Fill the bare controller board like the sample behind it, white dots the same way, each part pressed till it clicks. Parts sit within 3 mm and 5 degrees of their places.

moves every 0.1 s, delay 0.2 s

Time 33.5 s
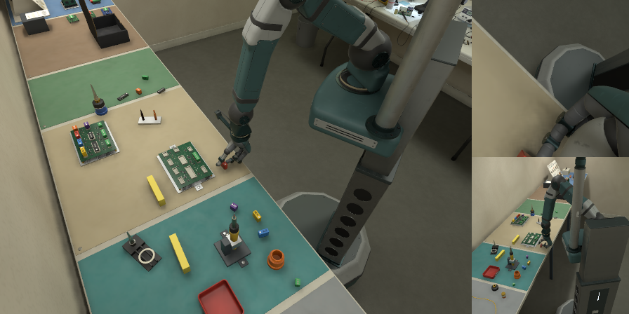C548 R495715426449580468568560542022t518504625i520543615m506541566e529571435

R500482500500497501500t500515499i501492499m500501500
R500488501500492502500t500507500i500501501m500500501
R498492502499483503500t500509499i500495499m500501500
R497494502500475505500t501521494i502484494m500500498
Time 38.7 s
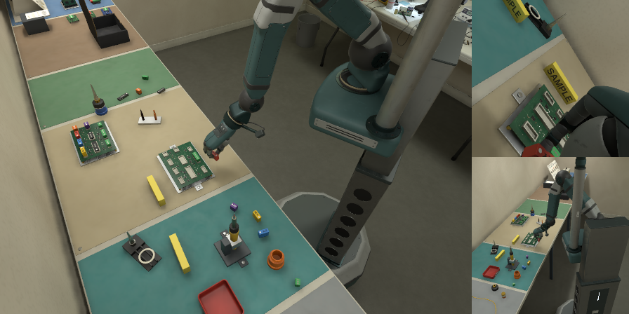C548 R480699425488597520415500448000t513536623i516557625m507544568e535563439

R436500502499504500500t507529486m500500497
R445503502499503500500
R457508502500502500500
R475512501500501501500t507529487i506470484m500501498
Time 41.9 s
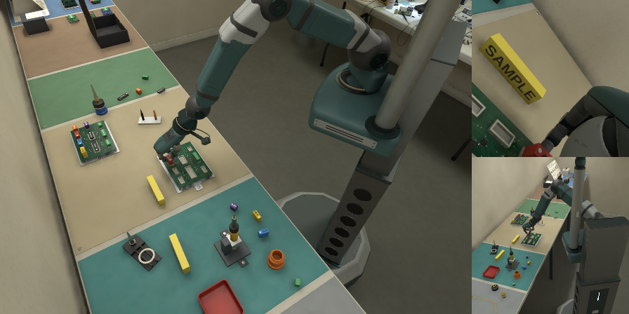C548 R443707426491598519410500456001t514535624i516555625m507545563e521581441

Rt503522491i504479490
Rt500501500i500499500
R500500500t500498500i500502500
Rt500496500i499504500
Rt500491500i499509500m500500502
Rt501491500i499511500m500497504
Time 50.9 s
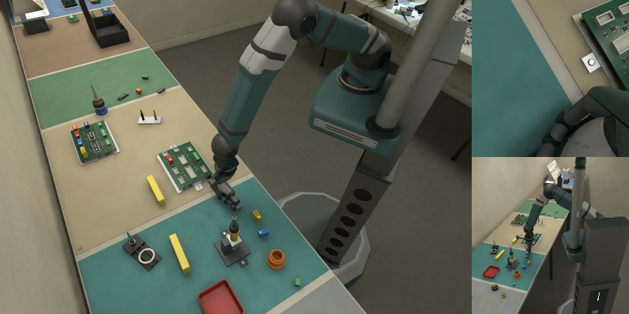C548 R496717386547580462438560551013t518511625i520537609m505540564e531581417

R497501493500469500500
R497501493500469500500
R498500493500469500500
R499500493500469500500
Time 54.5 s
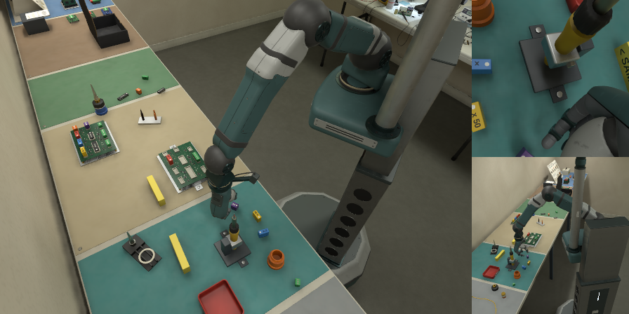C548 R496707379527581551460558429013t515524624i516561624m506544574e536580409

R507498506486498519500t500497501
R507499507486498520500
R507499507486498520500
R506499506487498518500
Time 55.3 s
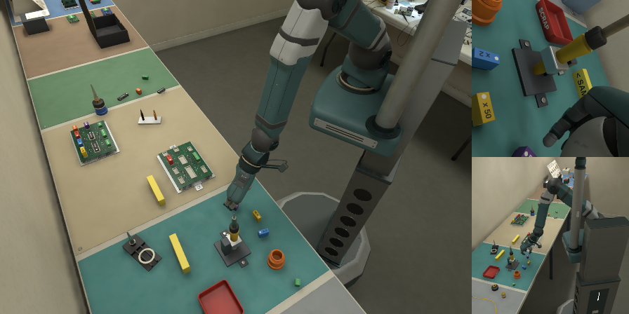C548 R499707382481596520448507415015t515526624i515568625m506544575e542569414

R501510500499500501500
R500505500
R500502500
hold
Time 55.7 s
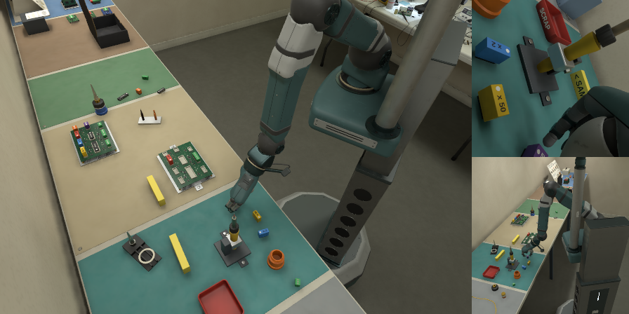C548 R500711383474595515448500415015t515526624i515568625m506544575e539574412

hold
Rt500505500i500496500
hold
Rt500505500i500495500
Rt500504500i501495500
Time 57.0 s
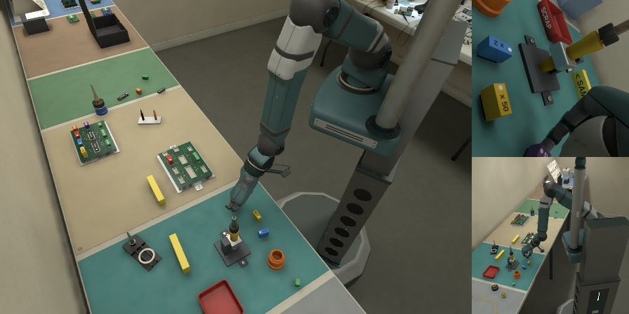C548 R500712382474595515448500414002t515534624i516559625m506544572e539574412

R498484502t503530486m500500497
R491475511500503500500m500500497
R481471522500507500500
R470478533500510500500m500500497
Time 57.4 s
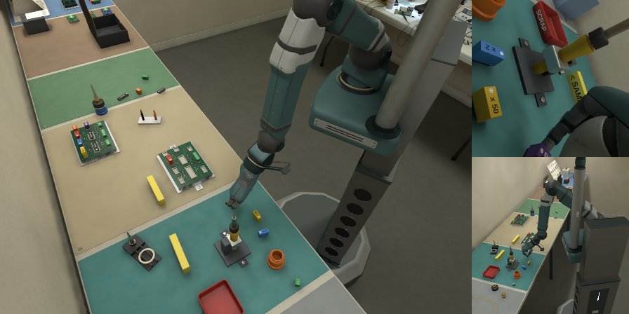C548 R499707383474595516448500415002t515534624i516559625m507544569e540571413

R462487541500513500500
R458494545500514500500m500500497
R457498546501513500500
R458500547501513500500
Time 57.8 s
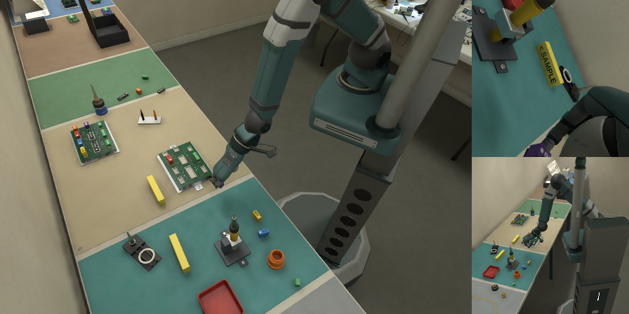C548 R486699397477596519434500424002t515534624i516559625m507544565e540564424

R458500547500513500500m500501498
R457499547500512501500
R458500547501511501500
R460501546501510500500
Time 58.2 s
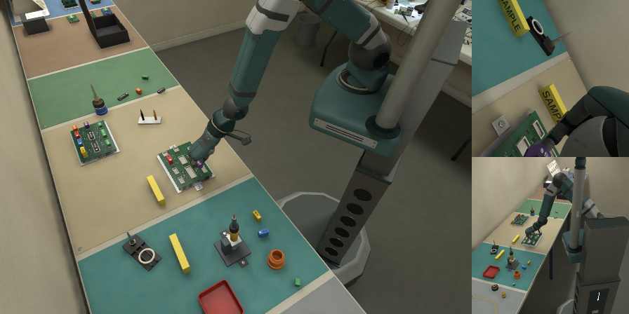C548 R468699417482596523421500438002t515534624i516559625m507545563e533566434

R462502544500510500500
R468505537500508501500
R476508528500505501500
R486510516500503501500
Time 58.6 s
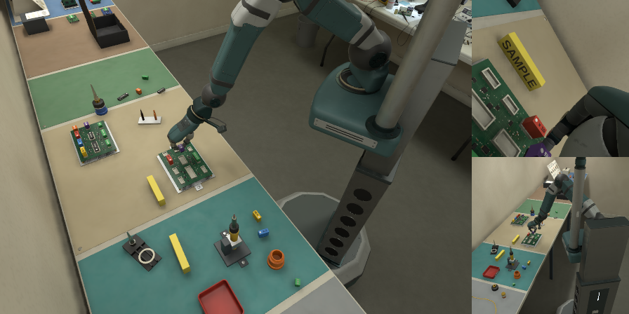C548 R452700435486596526413500451003t515534624i516559625m507545562e527571444

R495512506
R500508502
hold
hold
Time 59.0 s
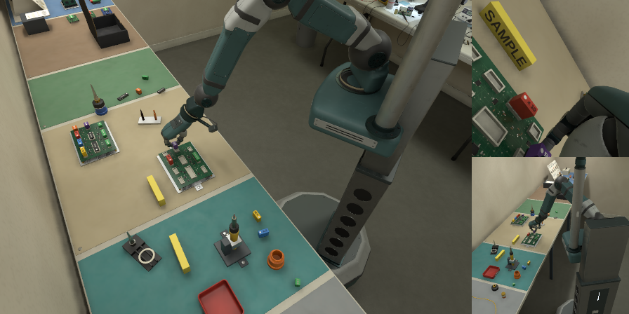C548 R447704441486595526411500454003t515534624i516559625m507545562e523577448

hold
R501501499501498500500
R501501499502497501500
R501503500
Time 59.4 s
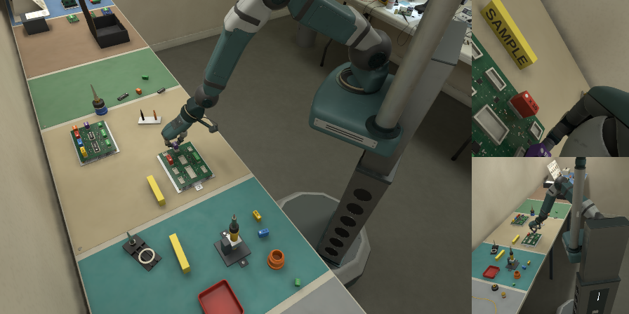C548 R447704441486595527411500454003t515534624i516559625m507545562e523577448

R501505500501499500500
R500505500
R500505500
R500504500
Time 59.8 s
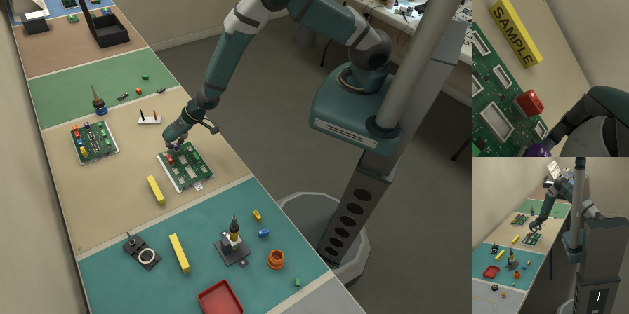C548 R447706441485595528412500452003t515534624i516559625m507545562e522578447

R500503500
R500502500
hold
hold
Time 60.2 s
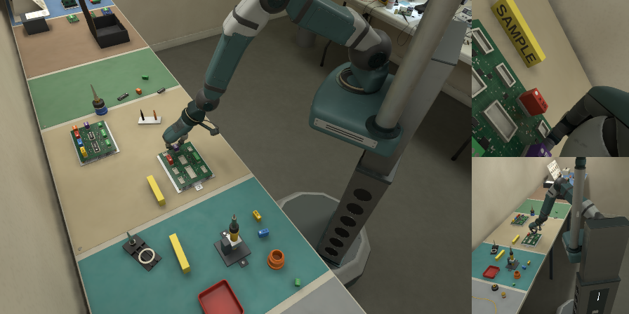C548 R447707441484595528413500452002t515535624i516559625m507545562e521579447

R500508500t506538480i508463478
R501514500t506540478i508462476
R501518500t507540478
R500521500t507540478i509462476
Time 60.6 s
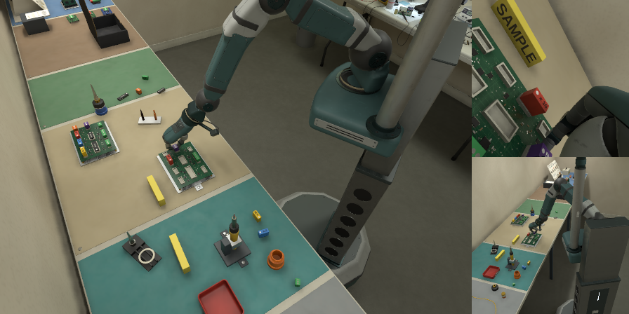C548 R447708441484595528412500452002t514535624i516558625m507545562e521580447

R501521500
R501519500
R501510500
R501501500
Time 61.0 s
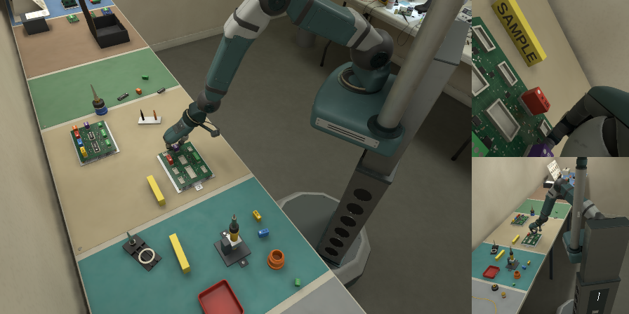C548 R447708441483594528412498452002t514534623i516558624m507545562e520581447

R501500500
hold
R501501500
hold
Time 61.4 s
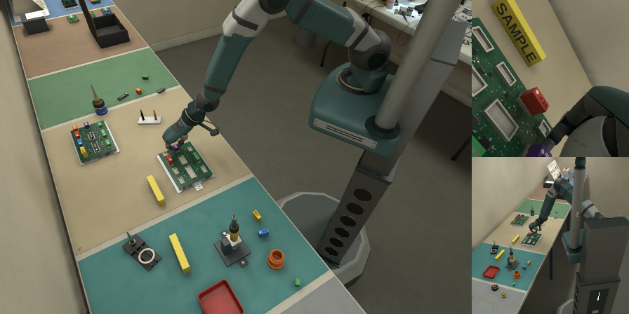C548 R447708441484595528412500452002t515534624i516558625m507545562e521580447

Rt504532485i506470484
Rt501512496i502489496
Rt500499500i500501500
Rt500497500i500503500
Rt500495500i500504500
Rt501492500i500508500m500499505
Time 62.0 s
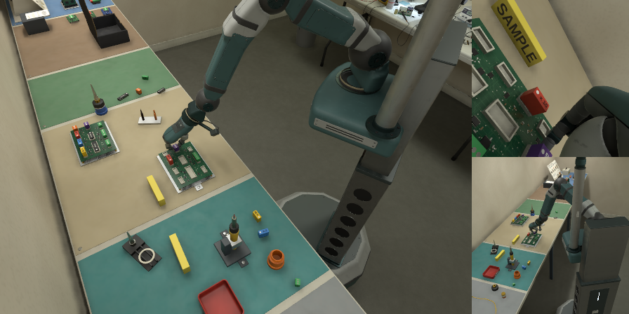C548 R447708441484595528412500452005t514532624i516560625m507545562e521580447

Rt500494500i499508500m500499504
Rt500497500i499504500m500499508
R500498500m500499507
R500489500m499500506
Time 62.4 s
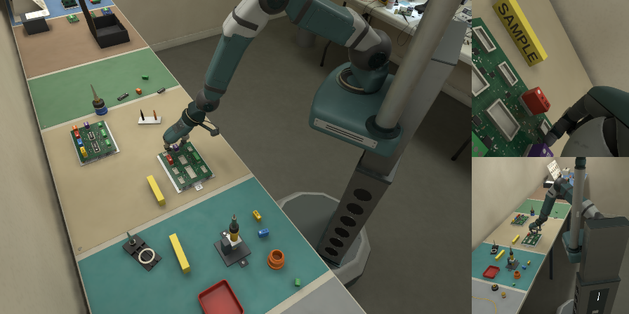C548 R447708441485595528412500452016t515525624i515568625m507544566e521580447

R500478499m499500502
R503462497499500499500m500500502
R507451493499500497500
R519453480497501493500
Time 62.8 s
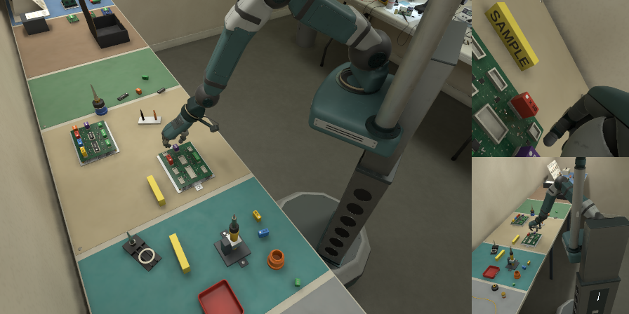C548 R447702440485595528412500452016t515525624i515568625m506543573e523576447

R531464467495501489500
R538478459495501485500
R541489455496501484500
R543497452497501483500
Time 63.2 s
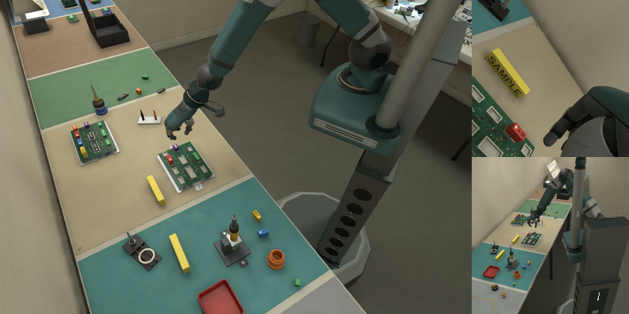C548 R457684430496597524412508452016t515525624i515568625m507543574e535562445

R544500451498501483500
R544501450499501483500
R545501450501501484500
R545503449502501484500
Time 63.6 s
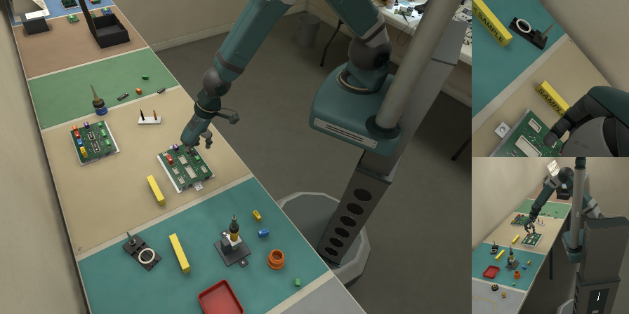C548 R476682411519596520416527453016t515525624i515568625m507543574e542557437

R545506449504500485500
R544514450505500486500
R541524454506500487500
R534536462506500490500
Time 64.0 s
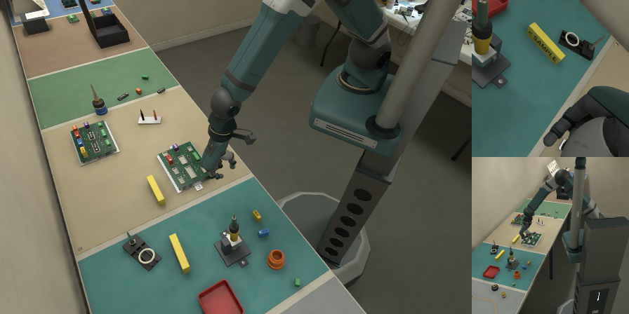C548 R495683390540589524424546455016t515525624i515568625m507543574e546558427

R525543472505499493500
R515538484503500496500
R507528494
R502515499
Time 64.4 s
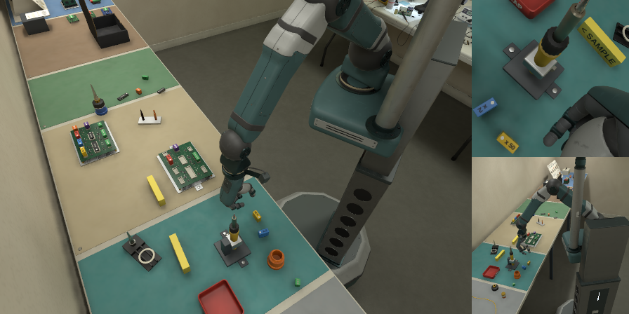C548 R509698376551580531432560459016t515525624i515568625m507543574e543569412

hold
hold
hold
Rt505481501i506490501m499497490
Rt505480500i505479493
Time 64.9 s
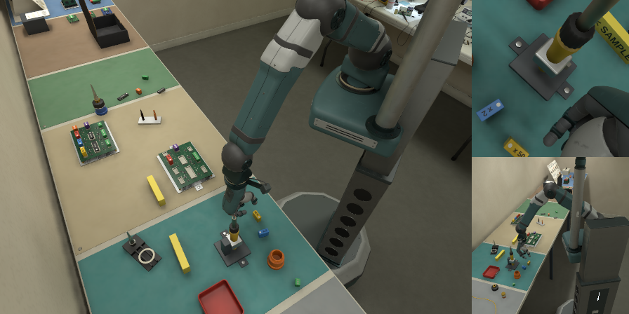C548 R510704375552580531431560459016t515525624i515568625m507543574e541574409

Rt504483500i504479493
Ri500484492
Ri499488492
Ri500492493
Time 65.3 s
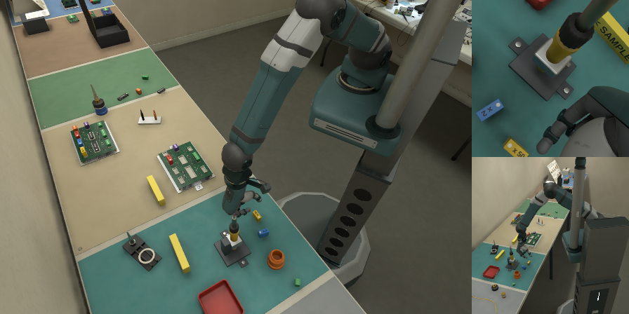C548 R510704375552580531431560459023t519507624i520550620m506540565e541574409

Ri500495494
hold
Ri500499498
hold
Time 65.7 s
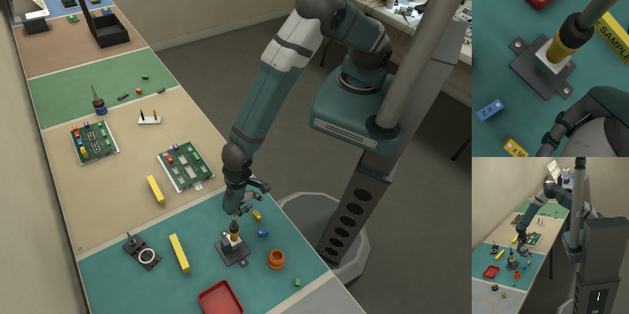C548 R510704375552580531431560459019t520505624i520538611m506540564e541574409

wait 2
R502506498t500501500
R504513495500499500500
R505520493t500500501
R506524492t500499500
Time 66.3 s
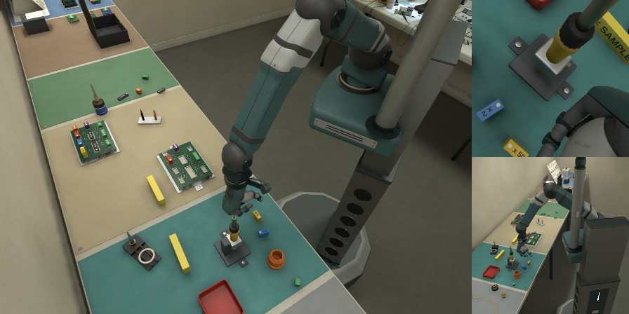C548 R510705375552580531431560459019t520505624i520537609m506540564e541575408

R504521495
R501514499
R500507500
hold
